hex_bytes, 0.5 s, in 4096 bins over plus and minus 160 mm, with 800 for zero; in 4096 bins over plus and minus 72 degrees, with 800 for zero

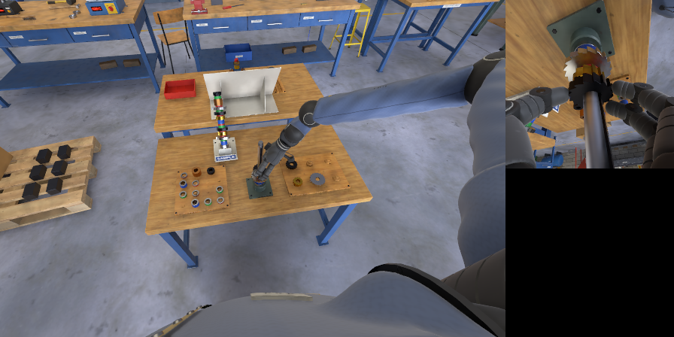R 28 782 596, -48 88 2, -25 -11 -96, 52, tips 0 -39 166, 15 38 166, -15 33 165. Base. Head -11 52. Camera 930, 0 79 61, 100 0 0

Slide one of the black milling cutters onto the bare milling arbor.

8008008008008008009A780076887B80088286F80085C879800800800800800
